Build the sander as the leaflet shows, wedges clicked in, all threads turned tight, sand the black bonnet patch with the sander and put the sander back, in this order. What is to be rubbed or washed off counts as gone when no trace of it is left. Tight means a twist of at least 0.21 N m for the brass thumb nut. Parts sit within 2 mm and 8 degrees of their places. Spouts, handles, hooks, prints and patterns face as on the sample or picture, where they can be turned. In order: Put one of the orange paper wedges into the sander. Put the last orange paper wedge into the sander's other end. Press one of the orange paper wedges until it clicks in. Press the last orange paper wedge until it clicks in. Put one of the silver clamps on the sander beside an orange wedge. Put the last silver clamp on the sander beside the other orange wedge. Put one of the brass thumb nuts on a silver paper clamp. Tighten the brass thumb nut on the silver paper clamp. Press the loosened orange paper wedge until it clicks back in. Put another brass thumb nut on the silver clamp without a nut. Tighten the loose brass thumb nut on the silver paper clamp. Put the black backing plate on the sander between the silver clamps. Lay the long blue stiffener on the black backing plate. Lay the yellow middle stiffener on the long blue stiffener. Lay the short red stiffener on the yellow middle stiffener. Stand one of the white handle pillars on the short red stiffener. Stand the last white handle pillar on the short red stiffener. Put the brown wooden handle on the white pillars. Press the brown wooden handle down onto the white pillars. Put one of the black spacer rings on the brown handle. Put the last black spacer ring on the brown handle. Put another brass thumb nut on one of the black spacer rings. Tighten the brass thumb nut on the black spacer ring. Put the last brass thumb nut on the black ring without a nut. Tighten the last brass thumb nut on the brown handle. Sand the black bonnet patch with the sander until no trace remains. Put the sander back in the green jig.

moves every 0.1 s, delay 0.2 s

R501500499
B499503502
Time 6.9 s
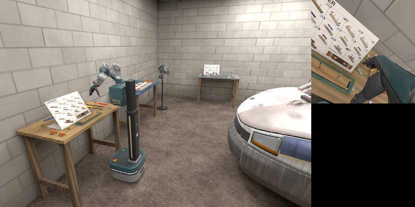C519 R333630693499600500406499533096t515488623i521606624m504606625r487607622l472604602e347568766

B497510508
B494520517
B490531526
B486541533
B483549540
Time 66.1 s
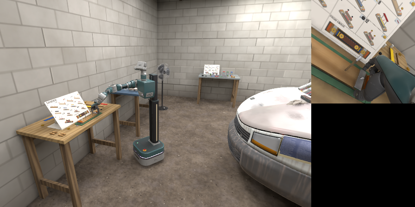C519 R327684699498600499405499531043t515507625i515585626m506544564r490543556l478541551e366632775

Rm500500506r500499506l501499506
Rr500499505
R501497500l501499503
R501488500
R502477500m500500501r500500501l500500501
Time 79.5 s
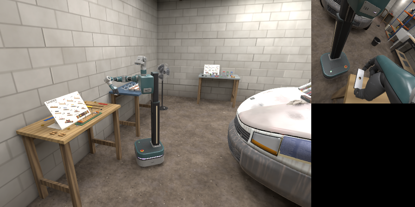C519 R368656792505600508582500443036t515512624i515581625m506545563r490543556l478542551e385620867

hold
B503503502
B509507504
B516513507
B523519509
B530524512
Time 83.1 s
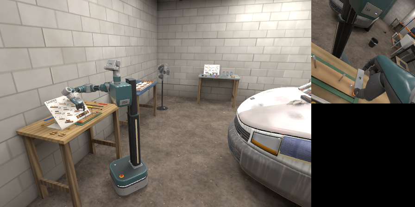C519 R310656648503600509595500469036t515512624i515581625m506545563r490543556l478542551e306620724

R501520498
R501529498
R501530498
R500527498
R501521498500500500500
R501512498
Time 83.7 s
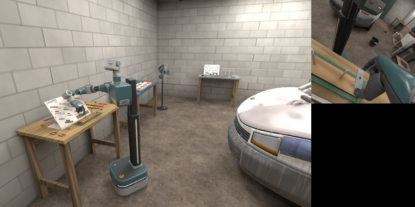C519 R310666648503599510595500469036t515512624i515581625m506545563r490543556l478542551e307624724

hold
hold
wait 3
R502499501
hold
hold
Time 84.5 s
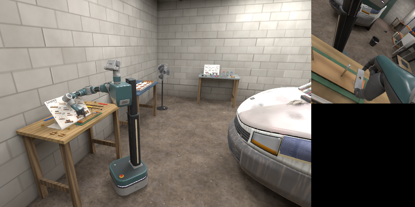C519 R310672647503599510595500469036t515512624i515581625m506545563r490543556l478542551e307626724

hold
R501503499501504500500
R500507497502508500500
R500510497503512501500
R500510497503512501500
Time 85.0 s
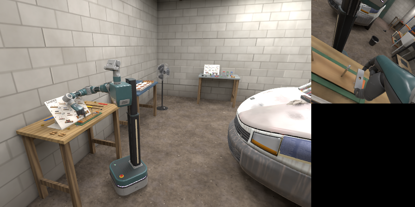C519 R310673647504599510594500466036t515512624i515581625m506545563r490543556l478542551e307626724

R501509498502509501500
R501508499501505500500
R501507499
R501507499500501500500
hold
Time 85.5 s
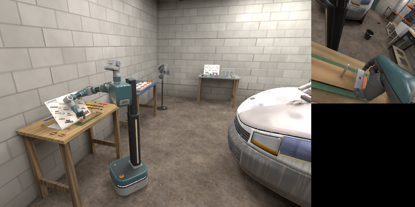C519 R309677647505599513588502452036t515512624i515581625m506545563r490543556l478542551e308627725

hold
Rt499512499
hold
hold
R501507500e500499501
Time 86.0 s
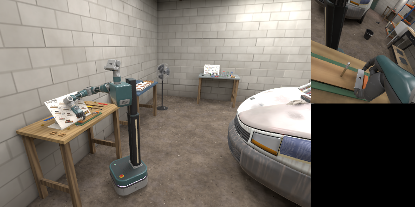C519 R309679646505599513588502452036t514512624i515581625m506545563r490543556l478542551e308628725

R501513500
R501514500
R502510500
R502505500
hold
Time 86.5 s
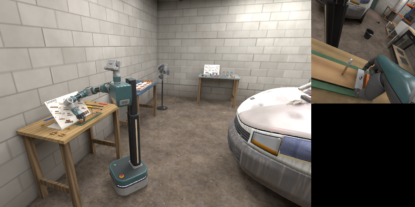C519 R309683646505599513588502452036t514512624i515581625m506545563r490543556l478542551e308629725

R501500499t501512499
hold
hold
hold
Rt501509499i501491499
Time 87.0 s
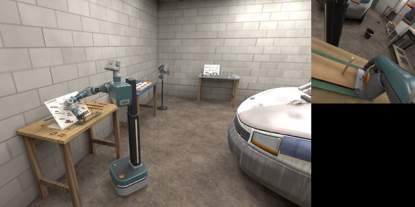C519 R309685646505599513588502452037t514511624i515582625m506545563r490543556l478542551e308629725

Rt500503500i500497500
Rt500499500i500501500
Rt500499500i500501500
Rt500498500i500502500
Rt500498500i500502500
Rt500496500i500504500m500499502r500499501l500499501
Rt501497500m500499505r500497503
Rm500500506r500498506l501498505
Rm500500506l501499504
Rm500500506r500500503
Rm500499505r500500502l500500502
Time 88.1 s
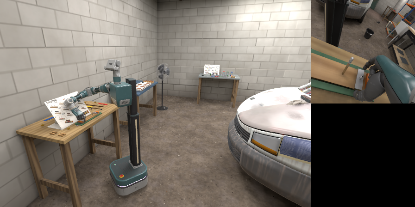C519 R309685646505599513588502452044t515507624i515587625m506544568r490540561l478540554e308629725

R501497500r500500502
R501489500r500500502l500500502
R501478500r500500502l500500502
R502465500r500500502
R502457500
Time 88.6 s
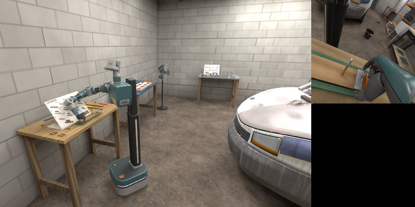C519 R309682646505599513588502452044t515506624i515587625m506543574r490540564l478540558e308629725

R501451499l501500501
R501451499e496482499
R501459499e497484500
R502471500
R502485500
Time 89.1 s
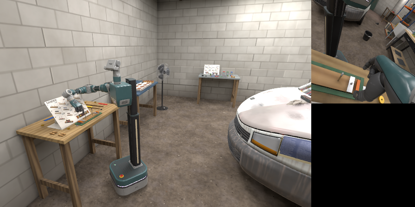C519 R309660646505599513588502452044t515506624i515587625m506543574r490540566l479539559e307622725

hold
hold
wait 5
Ri500501500m500500501
Rt500496501i502506501m499501512
Rt500489500i505512500m499510532
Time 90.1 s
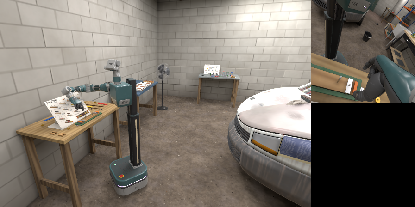C519 R309655646505599513588502452044t515506624i515587625m506543574r490540566l479539559e306619725

Rt500485499i506512500m499538546
Rt500487498i506511499m501559536
Ri504507498m501543516
Ri502503499m501525501
Rm501511499
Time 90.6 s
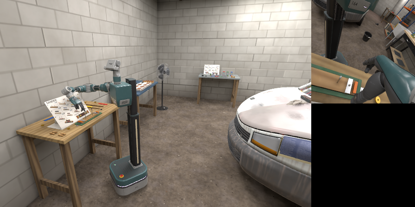C519 R309655646505599513588502452092t515490624i522603625m506590626r490540566l479539559e306619725

hold
Rt500502501i501500500m500499500
R500502496500502501500t500510501i500494500m500491500
R497505490500506501500t500515501i500489500m500488500
R493508482501511501500i500489500m500488500
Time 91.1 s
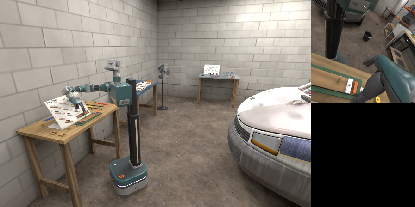C519 R309655646505599513587502452096t515489623i524603625m506604625r490540566l479539559e306619725

R489511475501515502500i500489500m500488500
R487513472500517503500i500488500m500488500
R487514471498518504500t500502498i500489500m500488500
R487514472496519504500t500508500i500489500m500488500
R487514472495519504500t500511500i500493500m500493500
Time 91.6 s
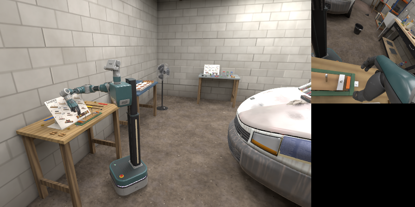C519 R304660636505599512575505434064t515504625i523583625m506584625r490540566l479539559e305621720

R487514472495519504500t500511500i500495500m500495500e500505497
R487513472494518504500t500510500i500496500m500497500e499503495
R487514472495518503500t500501500m500497500
R487514472496519502500t501505499i500494499m500495499r500501498l500500498
R489518474497519502500t500503500i500499500m500499500r499500500l500499500
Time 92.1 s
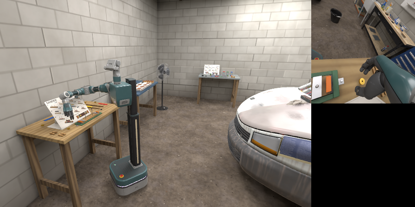C519 R297667622501600503550502413039t515519625i523573626m506573625r490540566l479539559e304624717

R491522479498518501500t500505500i500499500m500499500
R495523487499514501500t500501500i500502500m500502500r500500501l500500501
R498521493500509501500
R501514497500504501500m500501500
R501506499
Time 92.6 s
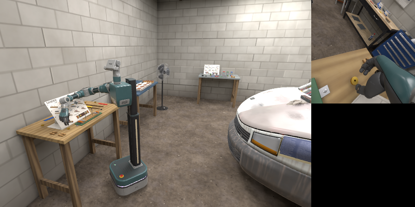C519 R291677611500600500523500403033t515522624i523571625m506571625r490540566l479539559e304628713

hold
hold
hold
R501507499
R501514498
R501517498500500499500
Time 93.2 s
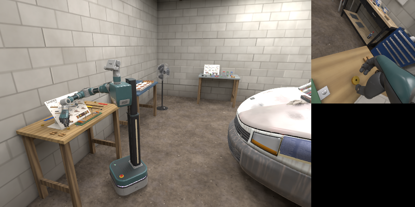C519 R291680611500600500521500402035t515522624i523572625m506572625r490540566l479539559e304629713

R501514499
R501512500
R501510500
hold
hold
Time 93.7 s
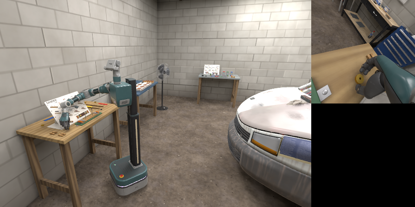C519 R291687611501600500521500402035t515522624i523572625m506572625r490540566l479539559e305632712

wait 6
Rt500505500i500496500m500496500
hold
Ri500496500m500496500
Rt500504500i500496500m500496500
Ri500496500m500496500
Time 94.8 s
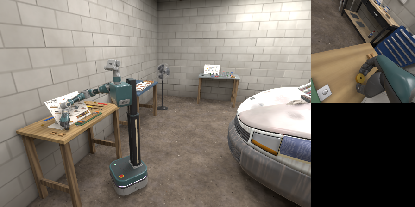C519 R291688611501600500521500402028t515525624i523569625m506569625r490540566l479539559e305633712

Rt500504500i500496500m500496500
Rt500499500i500501500m500496500
Rm500495500
Rt500502500i500499500m499500500
Rt500508498i500496499m500500499r500500499l500500499
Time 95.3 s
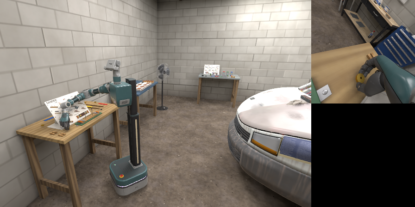C519 R291688611501600500521500402022t515528625i524565626m506563625r490540566l479539559e305633712

Rt500510498i500495499m500500499r500500497l500500497
Rm500498499l501500497
Rt501508498i499495499m500496499r500500497
Rt502509498i499494499r500500497l501501498
Rl500500498
